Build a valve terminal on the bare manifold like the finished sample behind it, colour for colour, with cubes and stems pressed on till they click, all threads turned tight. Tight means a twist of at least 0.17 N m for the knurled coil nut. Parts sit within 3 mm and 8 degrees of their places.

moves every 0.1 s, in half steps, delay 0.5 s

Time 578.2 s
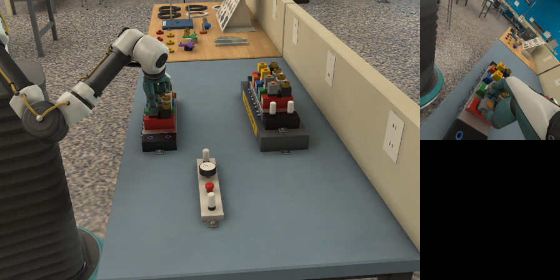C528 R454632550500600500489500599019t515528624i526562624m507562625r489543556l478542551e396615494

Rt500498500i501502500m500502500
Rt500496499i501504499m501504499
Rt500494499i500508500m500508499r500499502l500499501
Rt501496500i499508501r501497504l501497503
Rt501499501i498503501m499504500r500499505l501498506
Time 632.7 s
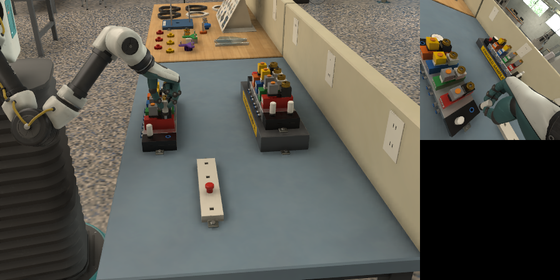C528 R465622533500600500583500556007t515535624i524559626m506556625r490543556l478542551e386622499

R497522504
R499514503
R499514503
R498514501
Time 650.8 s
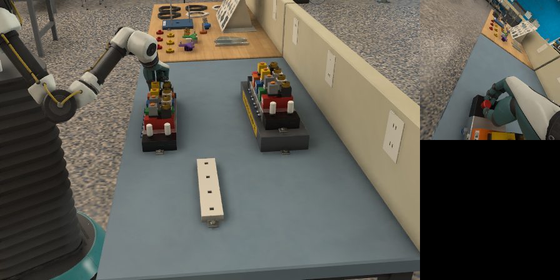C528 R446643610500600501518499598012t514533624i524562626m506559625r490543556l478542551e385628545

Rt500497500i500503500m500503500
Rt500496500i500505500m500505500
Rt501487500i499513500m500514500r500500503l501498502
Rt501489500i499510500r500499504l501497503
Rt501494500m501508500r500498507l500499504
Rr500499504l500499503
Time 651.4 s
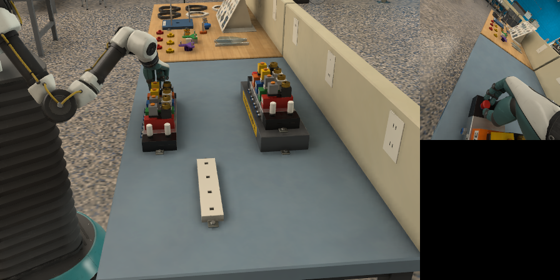C528 R447642610500600501518499598016t514530624i525563626m505560625r490543556l478542551e385628545

Rr500501503
R496492502r500500502l500500502
R496470502i500499500r500500502
R498444501l501500502
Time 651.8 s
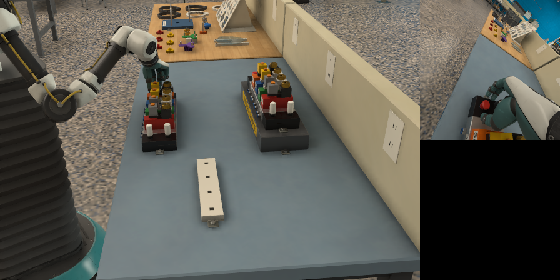C528 R447642610500600501518499598039t515519624i524574626m505573625r490542559l479539554e385627545

R497420499r500500501l501500502
R495406498r500499501
R487400491l500500501
R479400483r500499501l500500501
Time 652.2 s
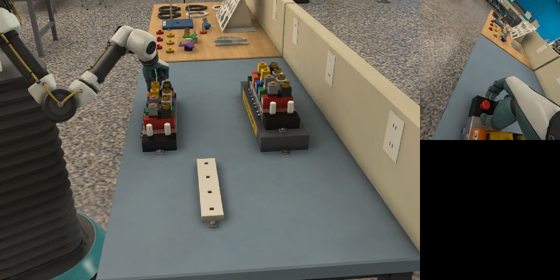C528 R446641610500600501518499598040t515519624i524575626m507574625r490541564l478539557e385627545

R468406475
R465412472
R469428477
R477446484
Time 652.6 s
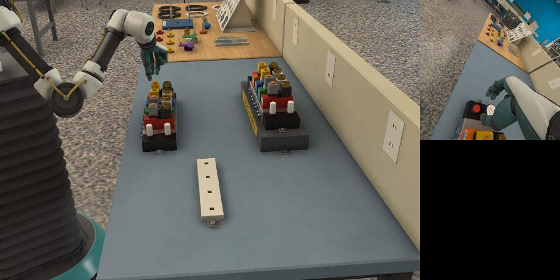C528 R446625610500600501518499598040t515519624i524574626m507574625r490541565l479539559e392622544

R486472493
R495488498
hold
hold
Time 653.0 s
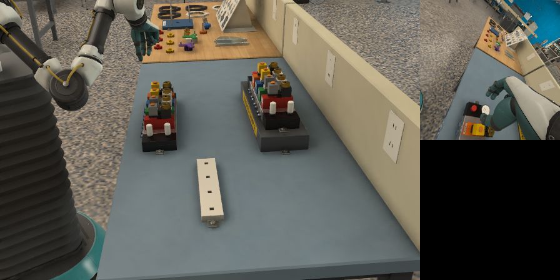C528 R440607604501600501518499598040t515519624i524574626m507574625r490540566l478539560e400610532

hold
hold
hold
R500498504
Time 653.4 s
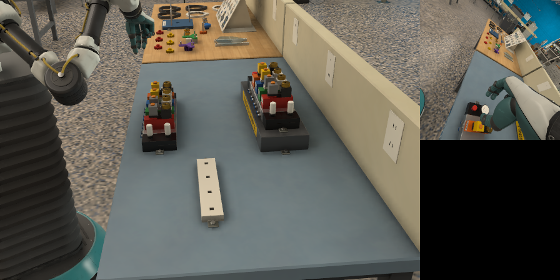C528 R438602602500600501518499598040t515519624i524574626m507574625r490540566l478539560e402602525

hold
hold
hold
hold
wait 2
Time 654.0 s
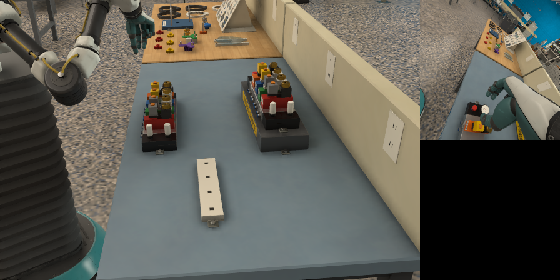C528 R438602602500600501518499598040t515519624i524574626m507574625r490540566l478539560e402602525

hold
hold
hold
hold
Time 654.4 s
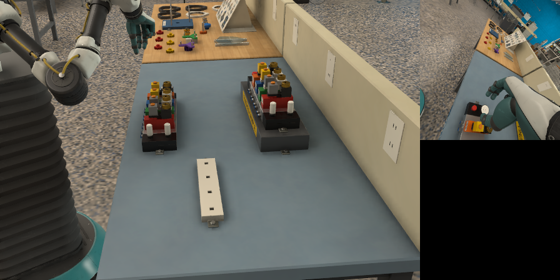C528 R439602602500600501518499598040t515519624i524574626m507574625r490540566l478539560e402602525

hold
hold
hold
hold
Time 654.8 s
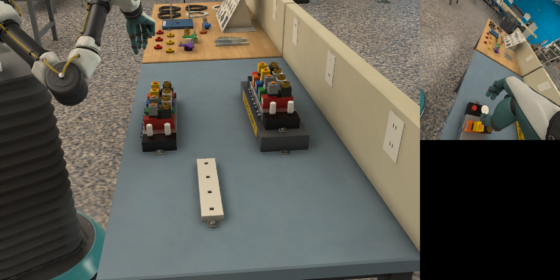C528 R439602602500600501518499598040t515519624i524574626m507574625r490540566l478539560e402602525

done
